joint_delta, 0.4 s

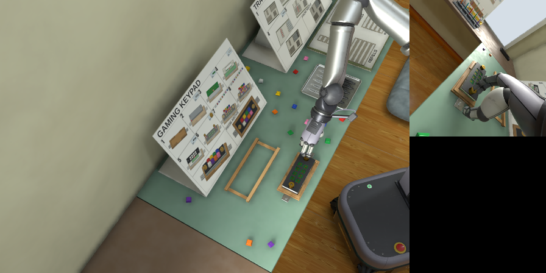R joints 135 43 25 128 55 20 -116, 436 -89 54, 0 0 -100, 79 61 0, 40, tips 12 13 104, 20 66 105, 5 66 105, -8 34 55. Torso joints 744. Base. Camera 816 546 1312, -4 -53 -85, -97 24 -10

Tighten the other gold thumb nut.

R470512512496467511513501t500500500i499501500m500500500r500500500 B500500500
